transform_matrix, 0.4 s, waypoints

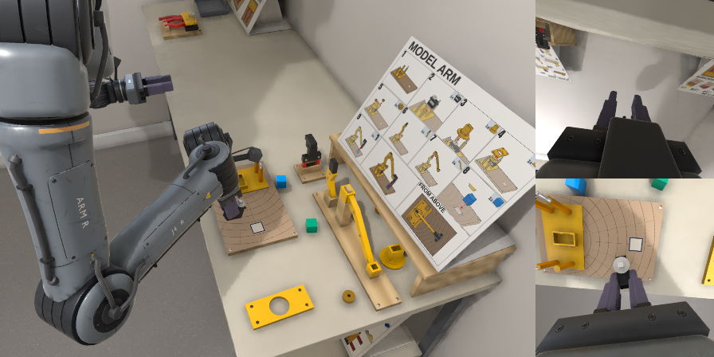R 241 -81 85, 17 4 -99, 27 -96 1, 19. L 178 434 111, 100 0 0, 0 100 -1, 29. Base. Camera 140 -680 793, 21 67 -71, 95 -30 1
right matrix: 0.948 0.270 0.167 0.241 0.268 -0.963 0.038 -0.081 0.171 0.009 -0.985 0.085; gripper: 0.019
left matrix: 0.003 0.000 1.000 0.178 -0.009 1.000 0.000 0.434 -1.000 -0.009 0.003 0.111; gripper: 0.029
base: 0.000 0.000 0.000

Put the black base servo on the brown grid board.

right matrix: 0.760 0.639 0.117 0.263 0.614 -0.766 0.190 -0.039 0.211 -0.073 -0.975 0.089; gripper: 0.000
left matrix: 0.003 0.001 1.000 0.177 -0.008 1.000 -0.001 0.434 -1.000 -0.008 0.003 0.111
